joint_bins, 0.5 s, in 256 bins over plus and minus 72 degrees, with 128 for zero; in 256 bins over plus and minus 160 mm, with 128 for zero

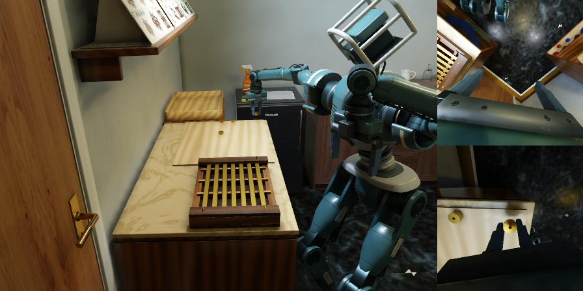R joints 87 120 -103 47 102 -80 -149, -23 -797 59, 0 0 -100, -97 26 0, 26. L joints 122 57 -94 102 -68 108 -132, 410 281 300, -1 0 -100, 0 100 0, 110. Torso joints 377. Base. Camera 1077 848 708, -42 -82 -39, -88 48 -4

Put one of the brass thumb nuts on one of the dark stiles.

111 143 155 169 125 117 147 1 128 128 128 128 128 128 128 255 128 128 128 128
